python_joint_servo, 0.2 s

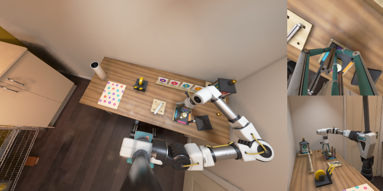R joints 126 76 -112 121 -78 89 -42, 407 -281 911, -1 7 -100, -7 -99 -7, 8, tips 0 -22 199, 4 2 199, -4 2 199. Torso joints 249. Base. Camera 146 1 1746, 35 7 -93, 19 -98 -1
arm.servo_j([2.207, 1.319, -1.960, 2.104, -1.359, 1.556, -0.739])
arm.gripper.move(0.008)
arm.move_thumb(0.000, -0.022, 0.199)
arm.move_index(0.004, 0.002, 0.199)
arm.move_middle(-0.004, 0.002, 0.199)
torso.move(0.249)
base.move(0.000, 0.000, 0.000)

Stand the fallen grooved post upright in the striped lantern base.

arm.servo_j([2.202, 1.324, -1.961, 2.105, -1.362, 1.550, -0.746])
arm.gripper.move(0.009)
arm.move_thumb(0.000, -0.014, 0.197)
arm.move_index(-0.008, -0.005, 0.193)
arm.move_middle(0.008, -0.005, 0.193)
